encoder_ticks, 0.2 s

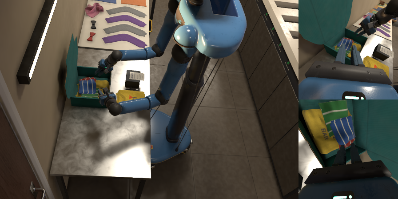R joints -26 6 98 -14 -73 113, 558 -42 175, 56 1 -83, 83 5 56, 19. L joints 27 3 101 70 -95 100, 507 202 276, 43 -83 -35, -89 -45 -4, 21. Torso joints 813. Base. Camera 388 1305 1653, -11 -61 -79, -99 0 13
1754,2117,3160,1888,1221,3339,19,2360,2080,3195,2843,971,3187,21,813,0,0,2048

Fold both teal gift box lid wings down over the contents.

1775,2109,3189,1916,1212,3244,35,2356,2100,3193,2831,952,3128,35,813,0,0,2048
